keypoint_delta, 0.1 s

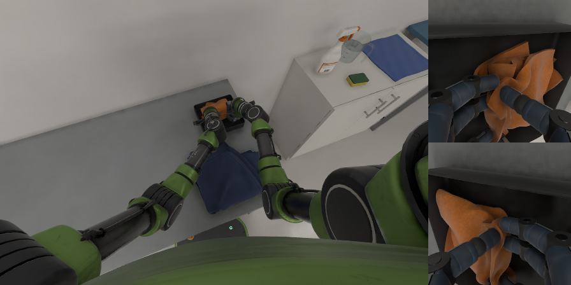R 76 839 578, -30 89 35, 43 45 -78, 0, tips 0 -7 142, 12 8 144, -12 9 145. L -10 839 545, 1 88 47, -30 -45 84, 0, tips 0 8 142, 12 -9 144, -12 -10 145. Base. Camera 883, 0 90 44, 100 0 0

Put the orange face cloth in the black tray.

R501504498494490516493493517t500519490i500485492m500483492 L501504498494490516494492517t500481490i500516493m500517493 B500500500
